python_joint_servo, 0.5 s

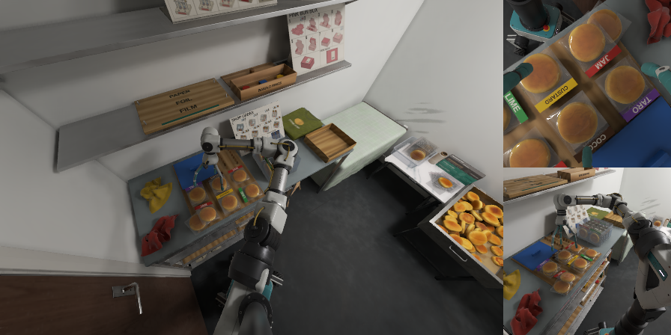R joints 58 91 -49 116 113 -89 41, 411 -425 190, -1 36 -93, 97 -24 -10, 166, tips 0 -89 199, 78 45 200, -78 45 199. Torso joints 391. Base. Head -68 56. Camera 15 -78 1053, 21 -51 -84, -93 -37 0
arm.servo_j([1.015, 1.589, -0.847, 2.016, 1.980, -1.551, 0.713])
arm.gripper.move(0.166)
arm.move_thumb(0.000, -0.089, 0.199)
arm.move_index(0.078, 0.045, 0.200)
arm.move_middle(-0.078, 0.045, 0.199)
torso.move(0.391)
base.move(0.000, 0.000, 0.000)
head.move(-1.190, 0.982)

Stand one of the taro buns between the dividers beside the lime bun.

arm.servo_j([1.156, 1.067, -0.975, 1.524, 1.789, -1.894, 1.045])
arm.move_thumb(0.000, -0.089, 0.200)
head.move(-1.188, 0.982)
